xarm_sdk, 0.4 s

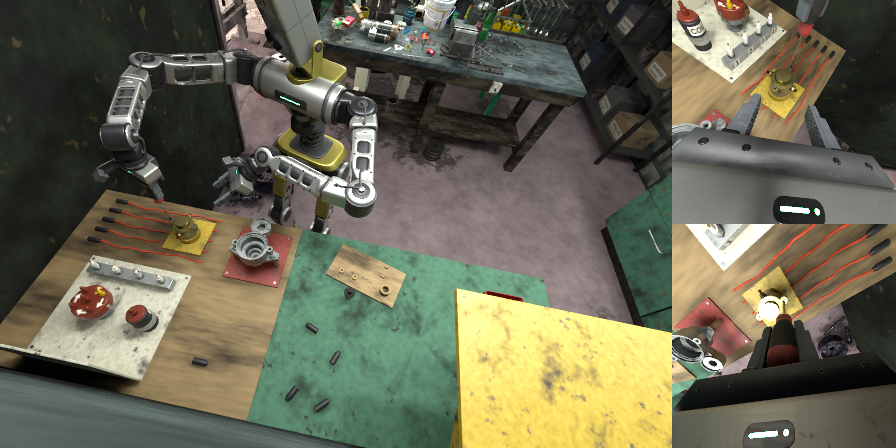R 546 -197 241, 0 0 -100, -4 -100 0, 29. L 439 -58 215, 53 -58 -62, -73 -68 0, 62. Base. Camera 835 490 996, -52 -19 -83, -47 88 9
right.set_servo_cartesian([545.6, -197.3, 240.9, 179.9, 0.1, -2.2])
right.set_gripper_position(223)
left.set_servo_cartesian([439.3, -57.8, 215.5, 179.6, -51.9, -46.8])
left.set_gripper_position(481)
base.move(0.0, 0.0, 0.0)

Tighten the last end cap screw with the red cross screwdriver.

right.set_servo_cartesian([544.8, -198.4, 243.5, 179.8, 0.1, 46.1])
right.set_gripper_position(1)
left.set_servo_cartesian([439.1, -57.7, 215.7, 179.7, -51.9, -46.9])
